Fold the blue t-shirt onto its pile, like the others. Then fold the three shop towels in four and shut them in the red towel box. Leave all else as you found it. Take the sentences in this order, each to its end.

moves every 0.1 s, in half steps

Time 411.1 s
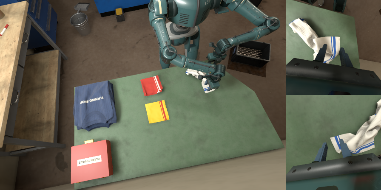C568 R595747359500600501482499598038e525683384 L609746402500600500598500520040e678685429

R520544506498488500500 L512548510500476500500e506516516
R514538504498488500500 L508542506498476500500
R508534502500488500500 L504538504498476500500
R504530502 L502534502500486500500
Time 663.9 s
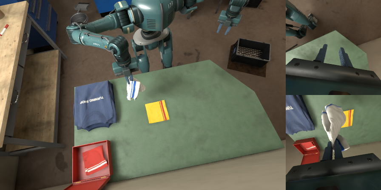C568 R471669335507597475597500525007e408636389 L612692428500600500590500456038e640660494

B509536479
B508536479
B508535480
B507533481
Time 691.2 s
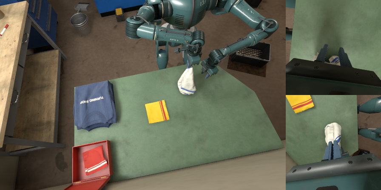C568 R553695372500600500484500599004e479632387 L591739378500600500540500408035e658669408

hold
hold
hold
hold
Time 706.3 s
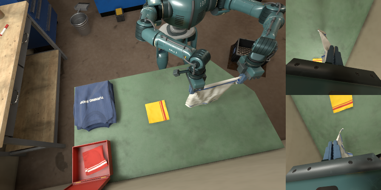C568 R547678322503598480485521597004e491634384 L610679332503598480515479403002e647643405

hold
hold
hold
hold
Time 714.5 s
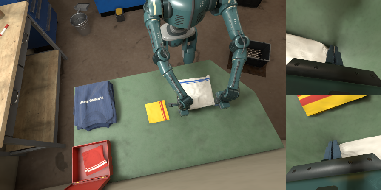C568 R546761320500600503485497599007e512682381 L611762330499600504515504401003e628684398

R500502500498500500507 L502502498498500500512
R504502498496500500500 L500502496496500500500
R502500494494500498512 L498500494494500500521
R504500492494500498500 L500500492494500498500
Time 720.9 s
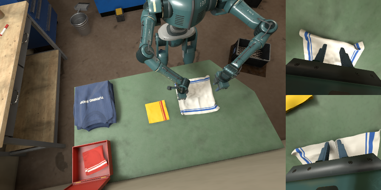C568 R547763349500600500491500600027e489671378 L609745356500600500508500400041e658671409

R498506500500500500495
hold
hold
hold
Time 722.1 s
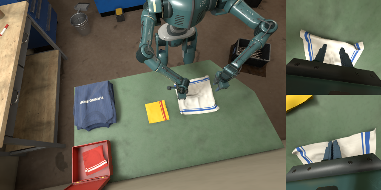C568 R546763349500600500491500600004e489671378 L609745356500600500508500400041e658671409

hold
hold
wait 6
R496502500
R492498500
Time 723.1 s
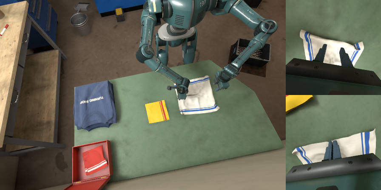C568 R546763349500600500491500600002e489671378 L609746356500600500508500400041e658671409

R488496498
R486494496
R486494496
R484496498e486490502
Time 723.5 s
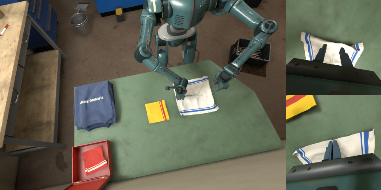C568 R543762348500600500491500600002e487670379 L609746356500600500508500400041e658671409

R482500498e486494502
R482500498e486498502
R480502498e486498502
R480500498e486496502
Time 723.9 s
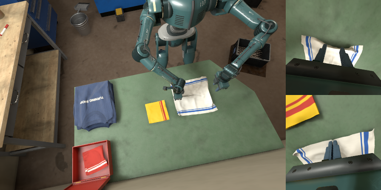C568 R539762348500600500491500600002e483669379 L609746356500600500508500400041e658671409

R480500498e482496504
R480500498e482498504
R484500498e490496502
R488500498
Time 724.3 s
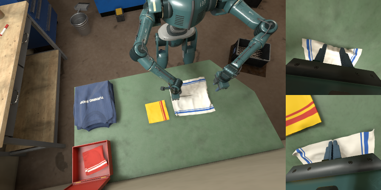C568 R535762348500600500491500600002e480668380 L609745356500600500508500400041e658671409

hold
hold
hold
hold
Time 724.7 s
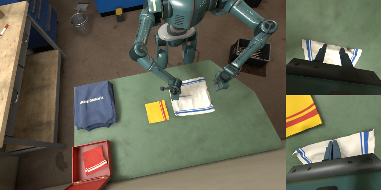C568 R534762347500600500491500600002e480668380 L609746356500600500508500400041e658671409

L492510498
L482520494
L472532493500498500500
L468540491
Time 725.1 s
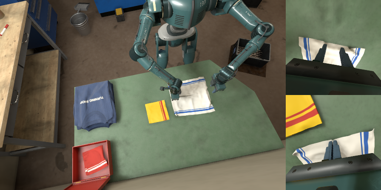C568 R534762347500600500491500600002e480668380 L604751355500600500509500400041e655673407

L472540493
L480536494
L490532498
L496530500e490510496
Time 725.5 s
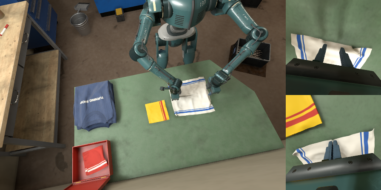C568 R534762347500600500491500600002e480668380 L601759354500600500509500400041e650678405

L498526500
L500524498
L500522500
L500518500
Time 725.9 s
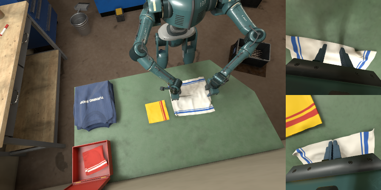C568 R534762347500600500491500600002e480668380 L600764354500600500509500400041e648680404

L500512500500498500500
L500506500
hold
L500504500
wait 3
L500506500
hold
hold
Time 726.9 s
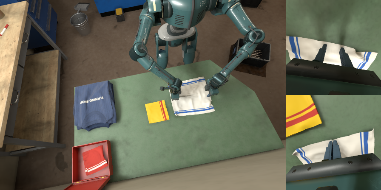C568 R534762348500600500491500600002e480668380 L600765354500600500510500400041e648681404

L500506500500500500492
hold
hold
hold
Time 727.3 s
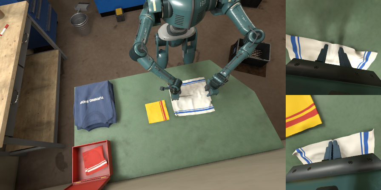C568 R534762348500600500491500600002e480668380 L600765354500600500510500400033e648681404

L500506502500500500492
hold
hold
L502506500
L502506500500500500494
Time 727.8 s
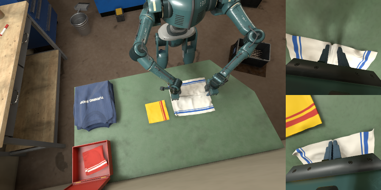C568 R534762348500600500491500600002e480668380 L600765354500600500510500400025e648681404

hold
hold
hold
L502506502500500500492
hold
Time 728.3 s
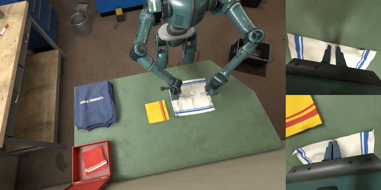C568 R534762347500600500491500600002e480668380 L600765354500600500510500400012e648681404

hold
hold
L502506500500500500494
L502506500500500500494
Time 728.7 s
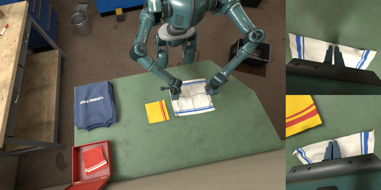C568 R534762348500600500491500600002e480668380 L600765354500600500510499400003e648681404

hold
hold
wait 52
R500490500 L502492500
R500474500 L502476500
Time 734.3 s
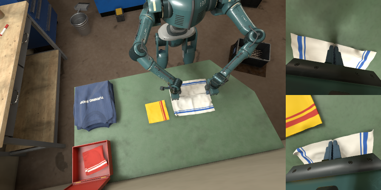C568 R534761348500600500491500600002e480667380 L600763354500600500510500400003e648681404

R500456500 L500450500
R500444500 L500434502
R500436498 L500426500e514456500
R500434500500498500500e486460506 L500426500
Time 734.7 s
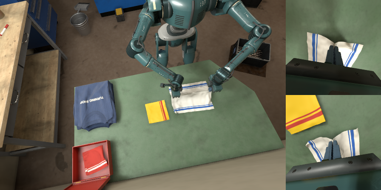C568 R534750347500600500491500600002e476661381 L600751354500600499510499400003e651674405

R500426500500496500500e490456506 L500422504502498500500
R500420498500494500500e488458508 L500420508502494500500
R500420496502494500500e486462510 L500422512500492500500
R498424496502492500500e492466508 L498426516500492500500
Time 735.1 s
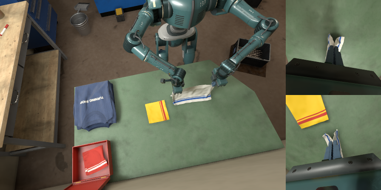C568 R534730347500600500486500599002e474652383 L600731356500600499514499401003e654665406

R498444498500490500500 L498444520500490500500
R498464500500486500500 L497462524500488500500
R498474504500482500500 L491476538502482500500
R496482510500478500500 L485482552500478500500
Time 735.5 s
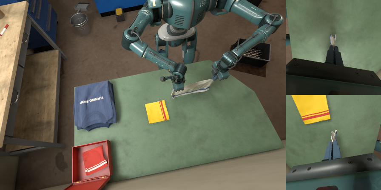C568 R534722348500600500474500597002e472648384 L599723363500600500526500403003e657660408

R494486516500476500500 L479486564500476500500
R492488518500476500500 L474488575500476500500
R492490518500476500500 L472492579500476500500
R494492520500476500500 L470494579502476500500e504488504
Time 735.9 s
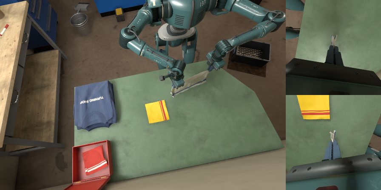C568 R532720352500600500457500590002e468647386 L593721379500600499543499410003e661659410

R494496518500476502500 L470498575502476500500
R494498516500476502500 L470500571502476500500
R496500514500474502500 L467500565502474500500
R498502512502472502500e498496502 L463502561502472502500
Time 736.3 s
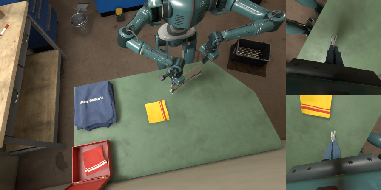C568 R532719355499600500443500582002e466647387 L586720393500600500557500418003e659657409

R498504512502472502500 L459504559502472502500
R498502510502474502500 L457504559502472502500
R496504510502474502500 L453504557502472502500
R496506510502474502500 L453506553502474502500e455500473
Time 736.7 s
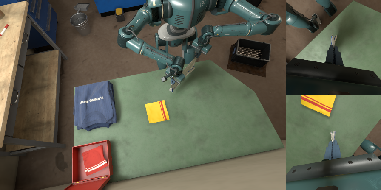C568 R531720358498600502425497566002e466647387 L575721407498600501575502434003e652657405

R498506508500478502500 L461506543502480502500e464496479
R500506506500486500500 L475506529502486502500
R500504502500494500500 L488504514502492500500
R500500500500498500500
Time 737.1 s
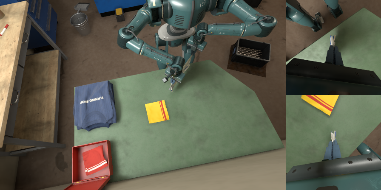C568 R531721359497600502419497559002e466648387 L570722412497600502580503441003e645657401

hold
hold
hold
hold
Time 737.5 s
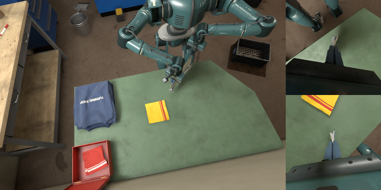C568 R531721359497600502419497559002e466648387 L570722412497600502581503441003e645657401

hold
hold
hold
hold
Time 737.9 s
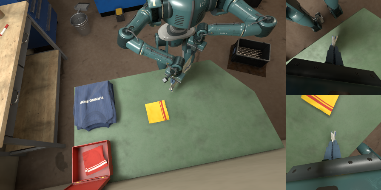C568 R531721359497600502419497559002e466648387 L570722412497600502581503441003e645657401

hold
hold
hold
hold
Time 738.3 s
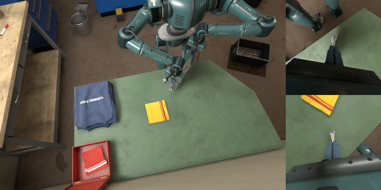C568 R531721359497600502419497559002e466648387 L570722412497600502581503441003e645657401

hold
hold
hold
hold
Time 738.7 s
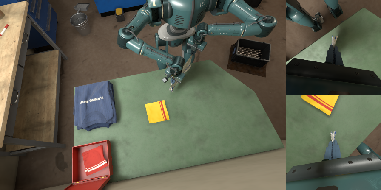C568 R531721359497600502419497559002e466648387 L570722412497600502581503441003e645657401

hold
hold
R498512502500500502500 L500512504500500502500
R498526504502500504500 L498526506502500502500
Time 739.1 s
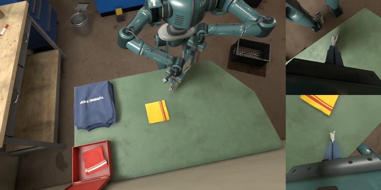C568 R531723359497600503420496559002e466648387 L570724413496600502580504441003e646658401

R500540504 L500540506504500504500
R504546500502500504500e520514488 L504546502504500506500
R518544492504500506500 L518542492504500504500
R534536479 L532534479502500504500
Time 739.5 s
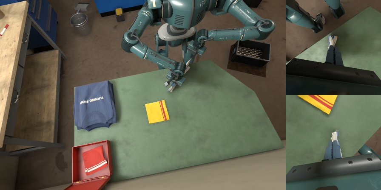C568 R533732358493600505420491559002e471652384 L573733412494600505580508441003e649664402

R541532471502498504500 L541530469502500504500
R543528467 L545530467504500502500
R543530467500500502500 L541530469502500502500
R539534471 L539532471
